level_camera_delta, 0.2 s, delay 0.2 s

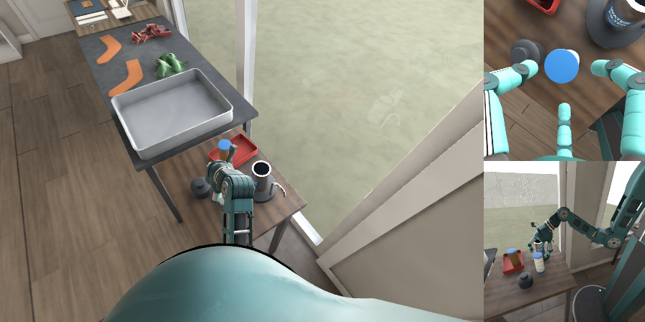R -62 691 390, -3 94 33, 63 28 -73, 75, tips 0 -46 152, 40 23 152, -40 23 152. Base. Head -14 55. Camera 875, 0 82 57, 100 0 0

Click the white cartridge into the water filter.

R498514518469504497494t500505500i496498500m504498500 B500500500
